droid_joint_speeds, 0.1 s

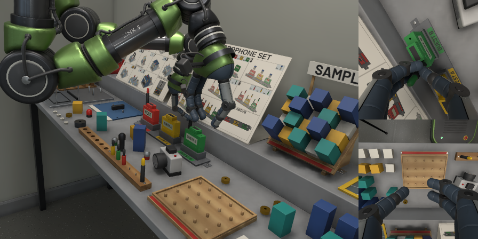R joints 24 -13 136 -34 -98 -132, 328 -398 271, 1 0 -100, -10 99 0, 29, tips 0 -23 145, 12 22 146, -12 22 146. L joints -35 28 64 -1 -112 -3, 538 -102 139, 26 -21 -94, -75 57 -33, 0, tips 0 9 145, 12 -1 143, -12 -12 148. Torso joints 824. Base. Camera -111 -848 501, 59 73 -36, 79 -60 8

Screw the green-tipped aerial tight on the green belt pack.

[0.00, 0.00, 0.00, 0.00, 0.00, 0.00, 0.77, 0.000, 0.000, 0.000, 0.000, 0.000, 0.000, 0.000, 0.000, 0.000, 0.05, 0.01, -0.02, -0.64, 0.46, -2.24, 1.00, 0.000, 0.000, 0.000, 0.000, 0.000, 0.000, 0.000, 0.000, 0.000, 0.000, 0.000, 0.000, 0.00]
